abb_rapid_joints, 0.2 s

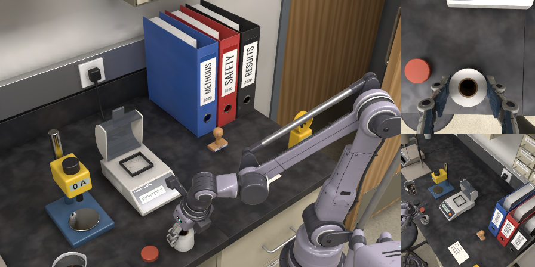R joints -9 -10 128 -17 78 56, 327 -13 947, 25 -24 -94, -71 -71 0, 53. Camera 189 781 1881, 9 -79 -61, -99 -12 0
MoveAbsJ [-9.5,-10.1,128.2,-16.6,78.2,56.1], vmax, fine, tool0;
g_MoveTo 52.7;

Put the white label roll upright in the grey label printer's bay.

MoveAbsJ [-9.1,-10.7,126.8,-16.5,78.2,55.8], vmax, fine, tool0;
g_MoveTo 41.8;
